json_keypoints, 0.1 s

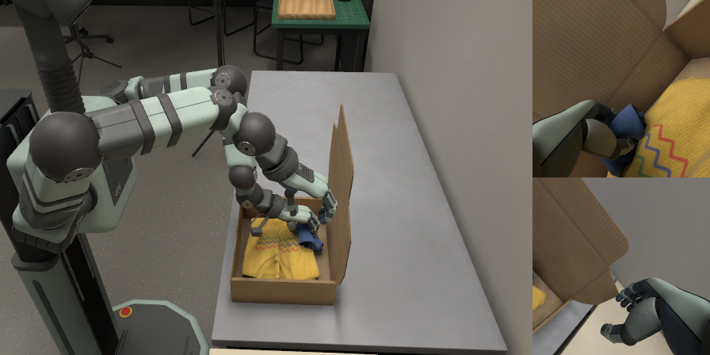R 549 -174 1128, 0 0 -100, 100 1 0, 40, tips 12 13 104, 18 65 105, 3 66 105, -10 66 102. L 569 59 823, 35 1 -94, -94 -1 -35, 12, tips 13 -27 104, 18 -51 105, 3 -52 105, -10 -53 103. Base. Camera 505 -791 1702, -4 78 -63, 100 5 0
{"right": {"points": [549.0, -173.5, 1248.3, 518.8, -174.2, 1128.4, 578.4, -173.5, 1128.2], "thumb": [12.2, 13.4, 104.4], "index": [17.5, 65.5, 105.5], "middle": [3.4, 65.7, 105.3], "ring": [-10.5, 66.2, 101.9]}, "left": {"points": [526.7, 57.8, 935.2, 553.8, 59.2, 817.2, 583.7, 59.5, 828.4], "thumb": [12.7, -26.9, 104.3], "index": [18.2, -51.2, 105.2], "middle": [2.8, -51.7, 104.8], "ring": [-10.4, -53.0, 102.6]}, "base": [0.0, 0.0, 0.000]}

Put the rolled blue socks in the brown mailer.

{"right": {"points": [549.1, -173.1, 1248.3, 518.8, -174.0, 1128.4, 578.5, -173.3, 1128.2], "thumb": [12.3, 13.1, 104.4], "ring": [-10.5, 66.4, 101.9]}, "left": {"points": [529.7, 58.4, 937.9, 558.1, 59.8, 820.9, 577.0, 60.0, 827.2], "thumb": [12.8, -32.4, 102.3], "index": [17.7, -51.1, 104.2], "middle": [3.8, -54.2, 104.8], "ring": [-10.5, -55.2, 102.6]}, "base": [0.1, 0.1, 0.000]}
